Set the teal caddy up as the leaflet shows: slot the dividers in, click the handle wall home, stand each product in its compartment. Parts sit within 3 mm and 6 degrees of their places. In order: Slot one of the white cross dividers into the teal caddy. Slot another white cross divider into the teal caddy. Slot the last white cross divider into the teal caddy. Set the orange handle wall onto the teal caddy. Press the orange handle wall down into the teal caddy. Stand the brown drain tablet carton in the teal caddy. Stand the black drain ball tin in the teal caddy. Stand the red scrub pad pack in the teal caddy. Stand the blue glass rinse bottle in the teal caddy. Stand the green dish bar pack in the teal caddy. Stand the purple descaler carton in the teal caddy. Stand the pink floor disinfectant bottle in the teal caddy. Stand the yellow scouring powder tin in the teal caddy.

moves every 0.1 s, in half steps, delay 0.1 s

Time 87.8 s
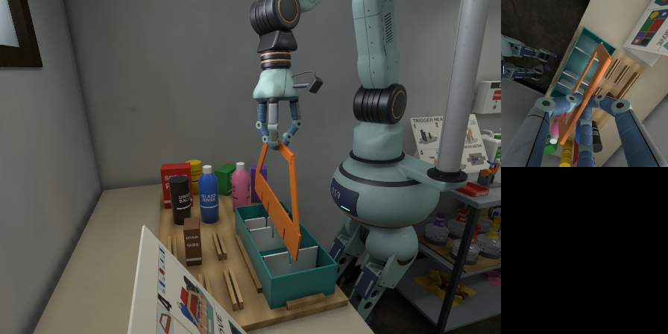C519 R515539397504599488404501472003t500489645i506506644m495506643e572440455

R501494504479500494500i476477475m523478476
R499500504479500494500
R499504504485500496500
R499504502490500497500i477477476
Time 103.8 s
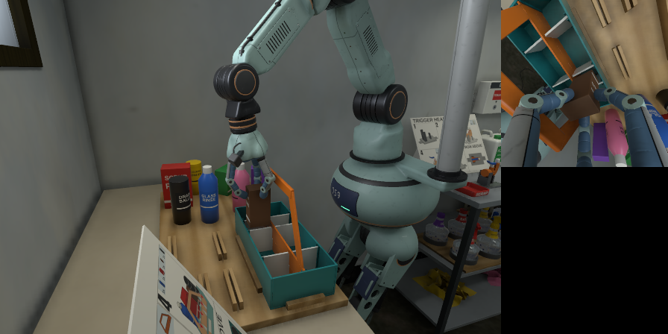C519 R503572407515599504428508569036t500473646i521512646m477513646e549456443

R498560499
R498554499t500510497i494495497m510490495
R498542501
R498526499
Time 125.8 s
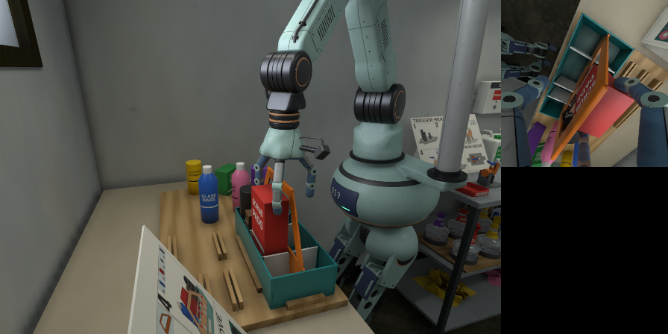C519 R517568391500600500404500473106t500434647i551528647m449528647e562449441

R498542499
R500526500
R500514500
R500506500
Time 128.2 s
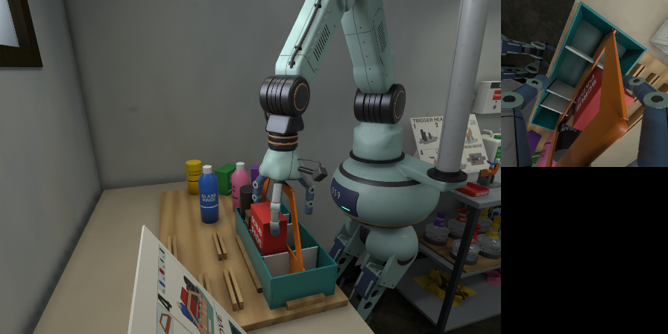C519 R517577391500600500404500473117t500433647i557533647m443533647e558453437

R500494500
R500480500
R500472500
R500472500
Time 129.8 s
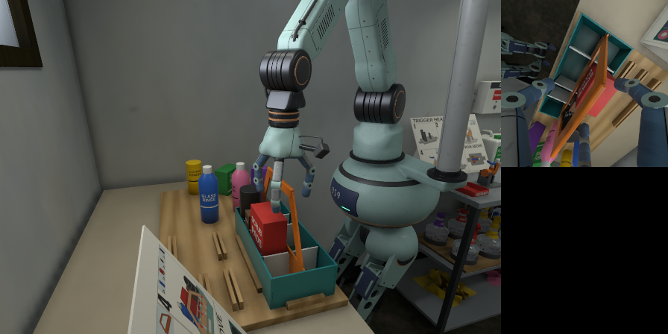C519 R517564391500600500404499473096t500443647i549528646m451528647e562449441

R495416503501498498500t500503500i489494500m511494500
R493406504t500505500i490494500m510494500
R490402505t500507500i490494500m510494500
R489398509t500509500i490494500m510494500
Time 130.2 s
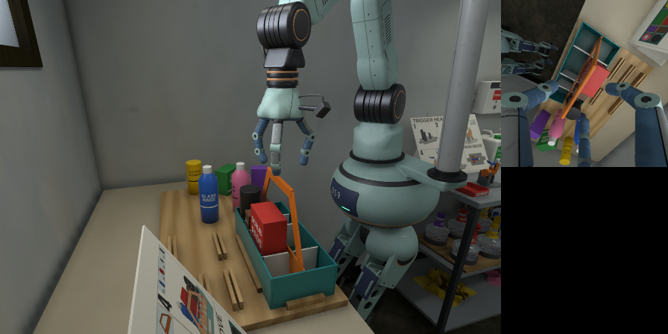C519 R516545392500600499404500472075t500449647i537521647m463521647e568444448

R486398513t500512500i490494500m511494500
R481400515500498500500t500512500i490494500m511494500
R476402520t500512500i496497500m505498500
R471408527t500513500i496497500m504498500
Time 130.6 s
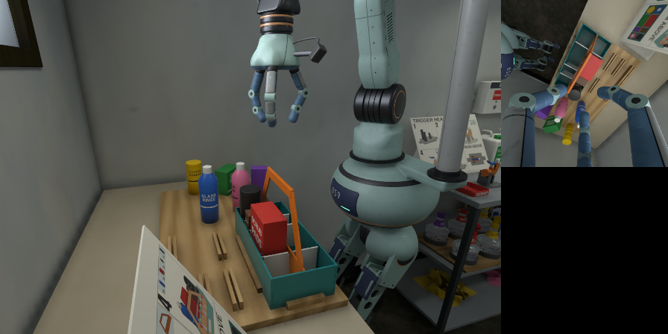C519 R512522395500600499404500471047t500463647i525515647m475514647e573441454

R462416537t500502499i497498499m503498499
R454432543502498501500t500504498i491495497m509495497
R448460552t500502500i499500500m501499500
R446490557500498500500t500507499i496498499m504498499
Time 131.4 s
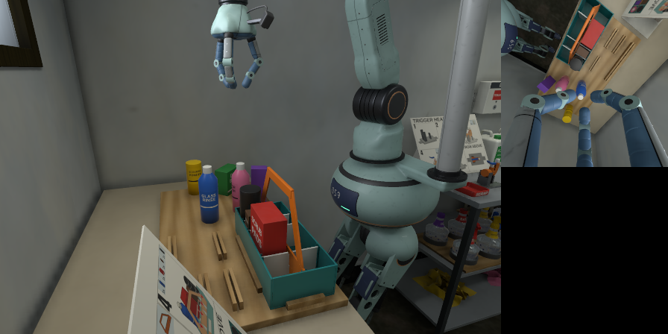C519 R491511417500600499405500469027t500475646i517510645m483510645e568442458

R455574554500498500500
R456580552
R459584549501498502500i501500500
R461584547
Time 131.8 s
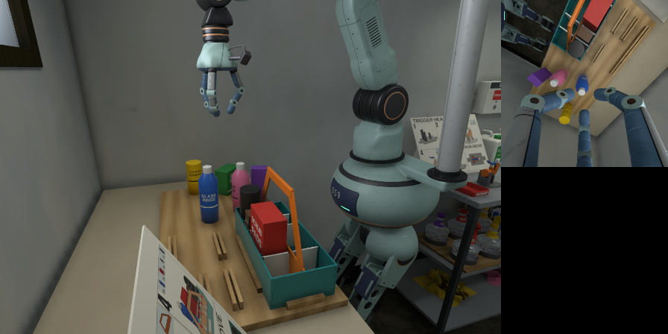C519 R481528429501600499405501468035t500475646i522513647m478512646e560445459

R464584544
R464586544500498500500
R470584539500496500500
R474578532
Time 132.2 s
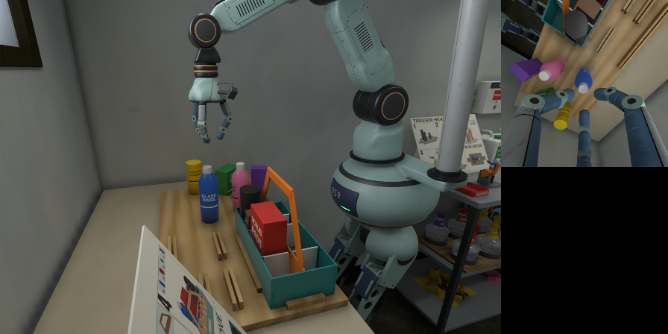C519 R473546439501600500406501466035t500475646i522513647m478512646e550450460

R484560520501498502500
R493542510
R499520502
R502508501
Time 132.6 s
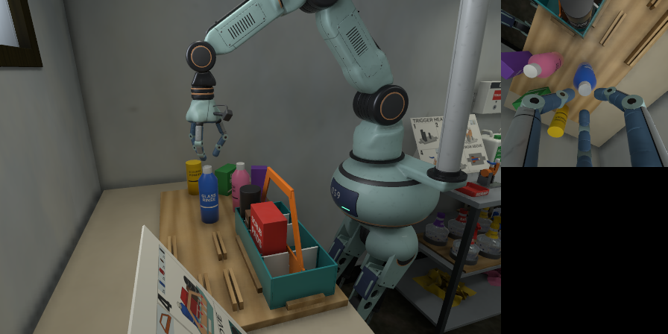C519 R469558443500600500406500465035t500475646i522513647m478512646e544454460

R500500500
hold
hold
hold
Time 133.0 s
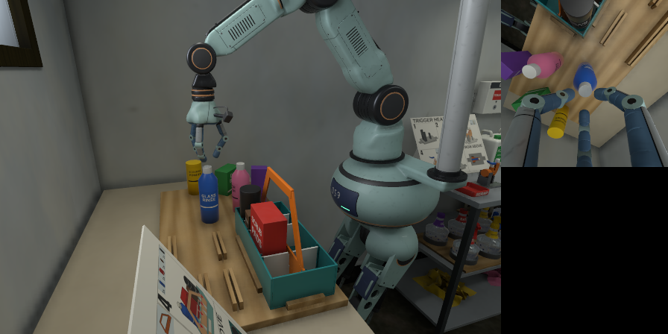C519 R469559443500600500406500465035t500475646i522513647m478512646e543455460

R501524498
R499546498500498500500
R498548499
R500540500
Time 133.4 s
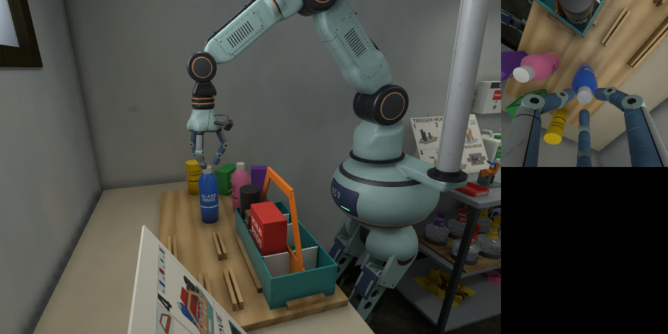C519 R469565442500600500407500464035t500475646i522513647m478512646e541456459

R502524501
hold
hold
hold
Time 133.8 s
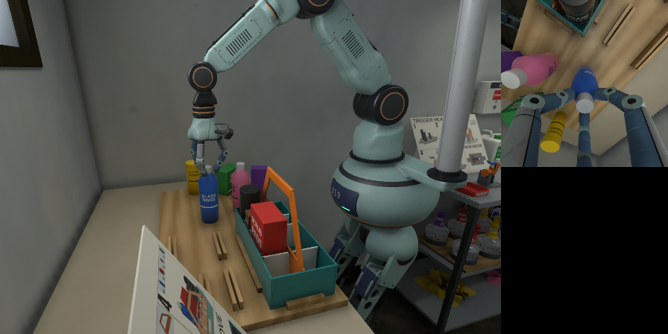C519 R469569442500600500407500464035t500475646i522513647m478512646e539458459

Rt500510500i491495500m509495500
Rt500504499i494497498m506497498
Rt500503500i496498500m503499500
Rm501500500
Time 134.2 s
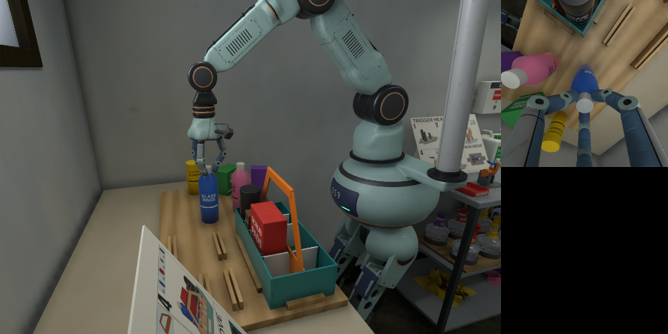C519 R469569442500600500407500464024t500480646i517510646m483510646e539458459

Rt500508497i490494495m510494496
Rt500515494i480489489m519489490
Rt500516492i479488487m520489488
Rt500515493i480489488
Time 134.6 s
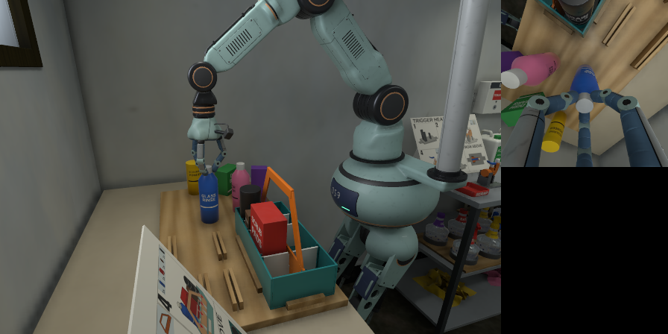C519 R469569442500600500407500464020t500482646i516509646m484509646e539458459

R500498500
hold
R499488496
R501474488
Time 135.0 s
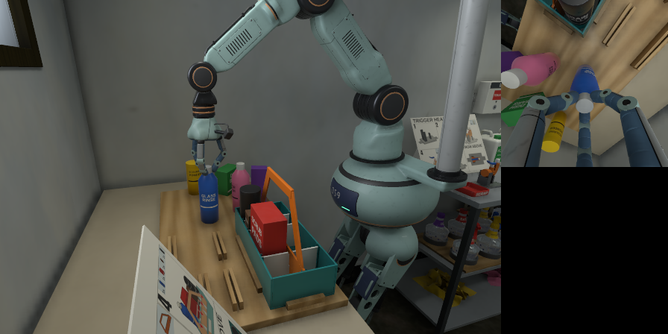C519 R469569442500600500407500464020t500482645i516509646m485509646e539458459

R507464467t500516492i479487487m521488487
R511458441500502500500t500517491i477487486m522487486
R513458418
R515460404
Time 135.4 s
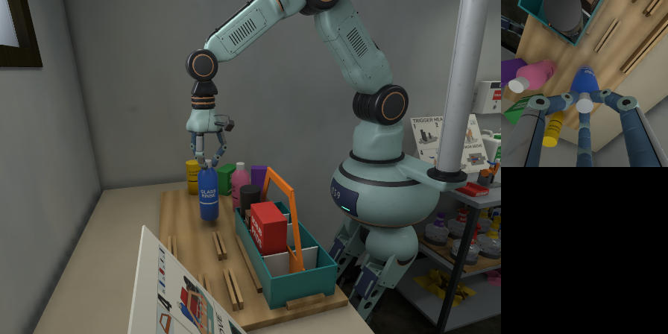C519 R471561433500600500406500465020t500482645i516509646m485509646e542456457

R518464401
R520464402
R522468402
R522470402500502500500
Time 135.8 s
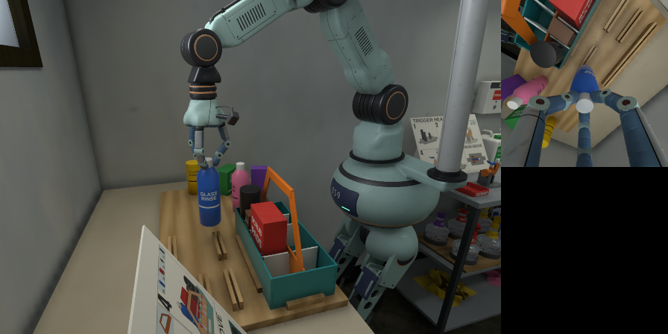C519 R475554411500600501406500465020t500482645i515509646m485509646e545456449

R524470401
R528472402
R534476404498500499500
R537478407498502499500
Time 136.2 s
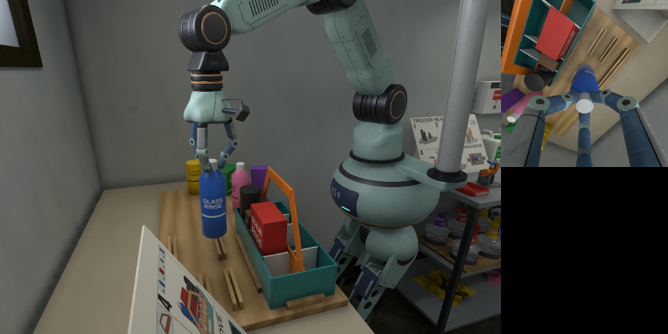C519 R481548389500600501406500466020t500482645i515509646m485509646e547458440

R545480409
R554484414
R563488425498502499500
R575494442
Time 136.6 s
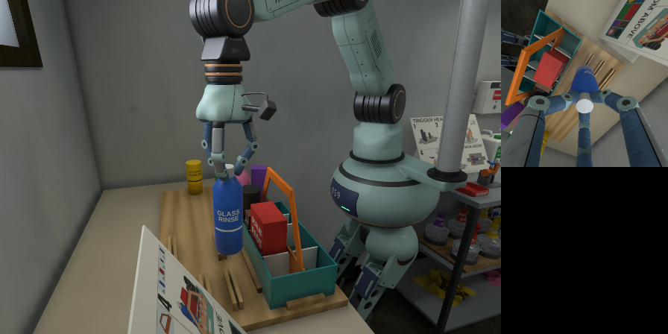C519 R492544370500600501406500467020t500482645i515509646m485509646e550461431

R580502469498502499500
R583508495500504500500
R571512514500504500500
R554512524498504499500
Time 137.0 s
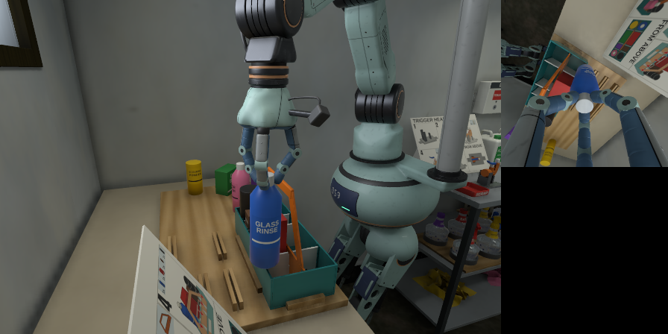C519 R510546364499600500405500470020t500482645i515509646m485509646e558457429

R529506521
R512500510501502498500
hold
hold
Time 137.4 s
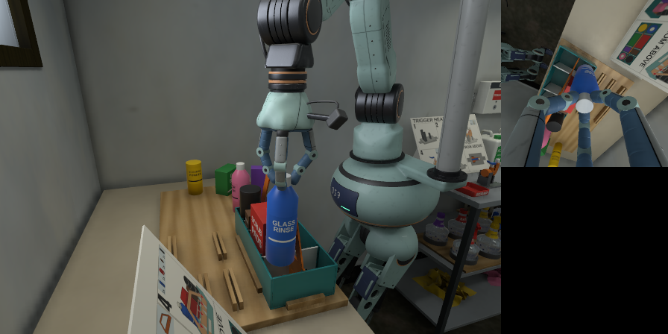C519 R515547368500600500404500472020t500482645i515509646m485509646e563452433

hold
R499498502
hold
Ri479487486m523488486
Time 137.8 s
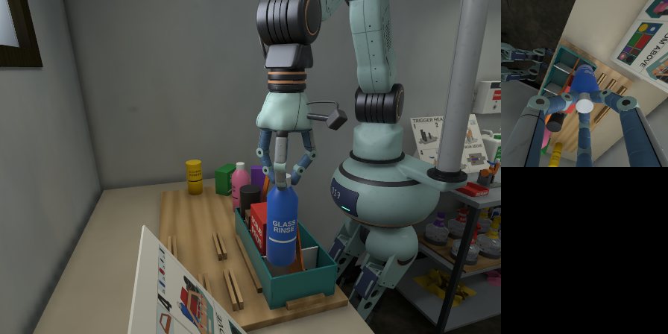C519 R515547368500600500404500472020t500482645i515509646m485509646e562453433

hold
hold
R503506503
R507516504
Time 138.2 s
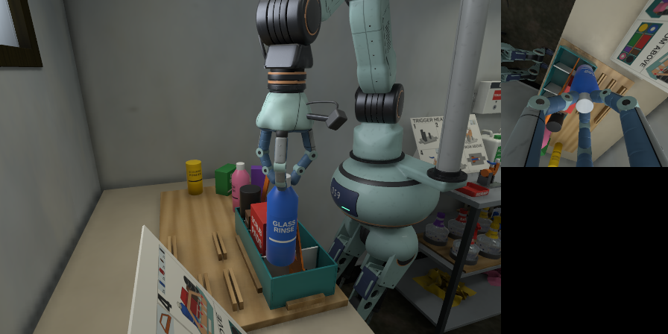C519 R515547368500600500404500472020t500482645i516509646m485509646e562453433

R505530504
R502542501
R500552500
R500558500
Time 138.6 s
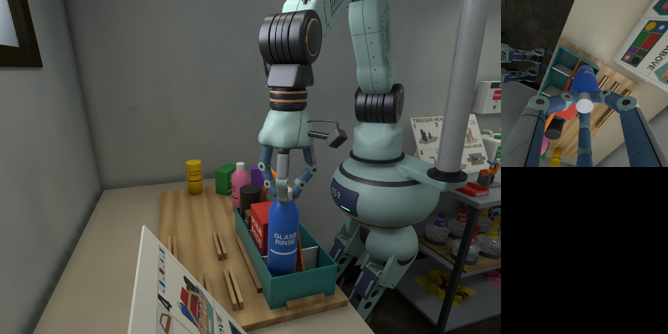C519 R516556368500600500404500472020t500482645i516509646m485509646e562454431

R500552500
R502542501
R500526500
R499514502
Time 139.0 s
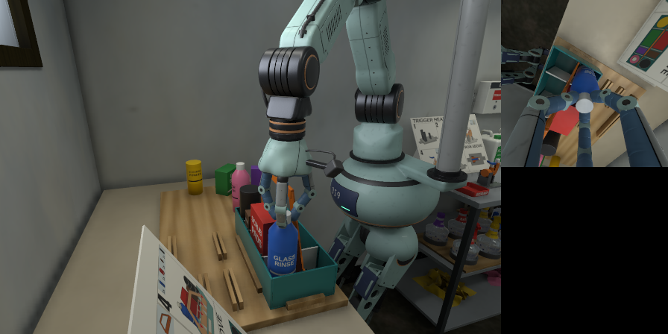C519 R516567368500600500404500472020t500482645i516509646m485509646e559457428

R499504502
hold
hold
hold
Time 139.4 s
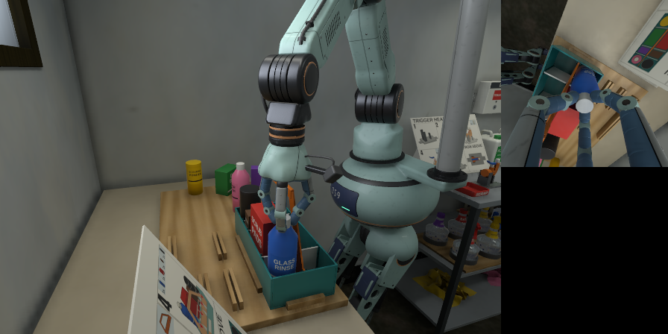C519 R516568368500600500404500472020t500482645i516509646m485509646e558458427

R500500500t500509496i488493494m512494494
Rt500499500i499500500m501500500
Rt500498500i502501500m498501500
R502498501t500496500i503502500m497502500
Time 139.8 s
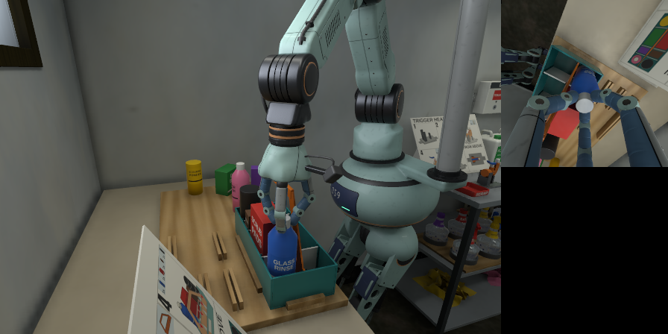C519 R516568368500600500404500472022t500481646i517510647m484510646e558458427

Rt500494500i506503500m494503500
Rt500494501i506503500m494503500
Ri504502500
hold
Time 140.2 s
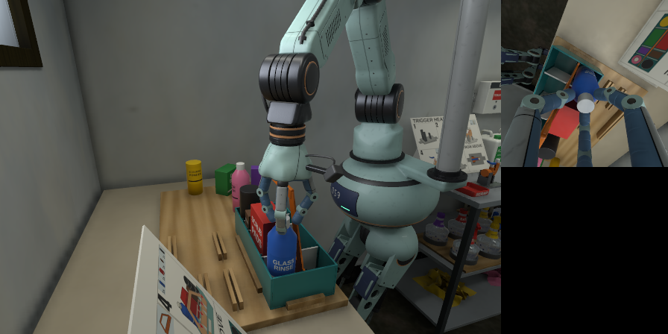C519 R516568368500600500404500472035t500475646i523513647m478513646e558458427

Rt500499500
hold
hold
hold
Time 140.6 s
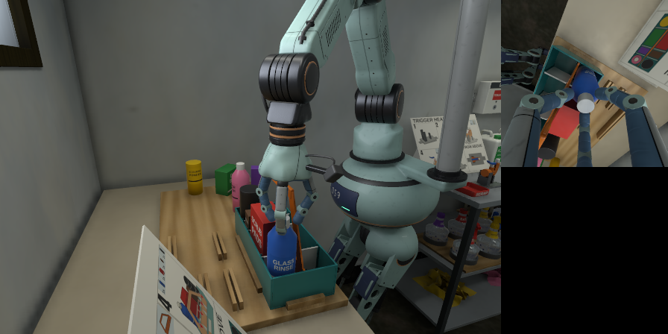C519 R516568368500600500404500472038t500473646i523513646m477514646e558458427

R500490500
R500468500
R500464500
R500482500
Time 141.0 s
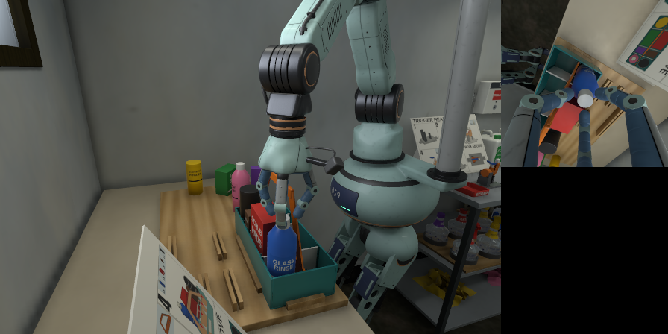C519 R516564368500600500404500472038t500473646i523513646m477514646e559457428

hold
hold
hold
hold
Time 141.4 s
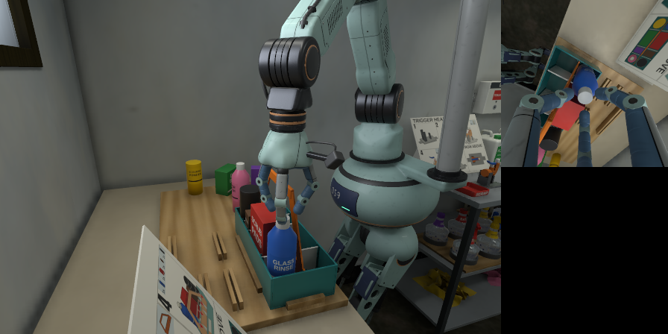C519 R516562368500600500404500472038t500473646i523513646m477514646e560456429

hold
hold
R498474506500508500500t500488500i511506500m489506500
R496448513500518500500t500476500i521512500m479512500
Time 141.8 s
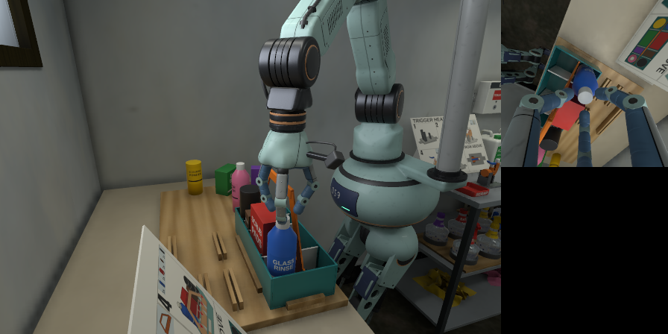C519 R516562368500600500404500472038t500473646i524513647m476514646e560456429

R493438533500524500500t500466500i529517500m471517500
R488442557500526500500t500472500i525515500m475515500
R482454578500524500500
R482470593502522501500
